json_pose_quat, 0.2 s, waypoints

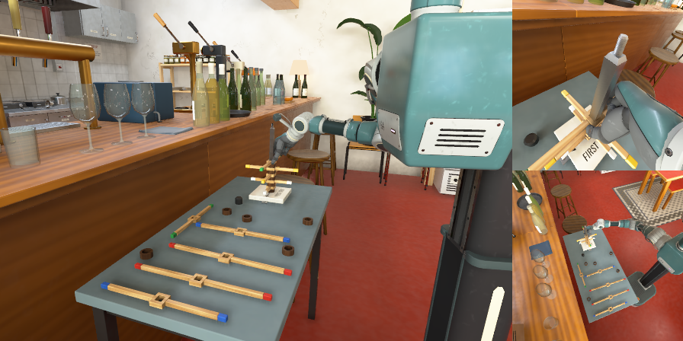R 366 -692 894, 42 11 -90, 28 -96 2, 24, tips 15 20 125, 15 73 126, 7 44 64, -10 42 57, -22 42 52. Base. Camera 264 592 1215, 13 -95 -28, -99 -13 1
{"arm": {"position": [0.366, -0.692, 0.894], "rotation": [0.023, -0.965, -0.142, -0.221], "gripper": 0.024, "thumb": [0.015, 0.020, 0.125], "index": [0.015, 0.073, 0.126], "middle": [0.007, 0.044, 0.064], "ring": [-0.010, 0.042, 0.057], "little": [-0.022, 0.042, 0.052]}, "base": [0.000, 0.000, 0.000]}

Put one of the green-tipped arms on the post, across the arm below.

{"arm": {"position": [0.366, -0.692, 0.893], "gripper": 0.026, "thumb": [0.015, 0.018, 0.125], "index": [0.015, 0.075, 0.126], "ring": [-0.011, 0.042, 0.056], "little": [-0.021, 0.041, 0.052]}}
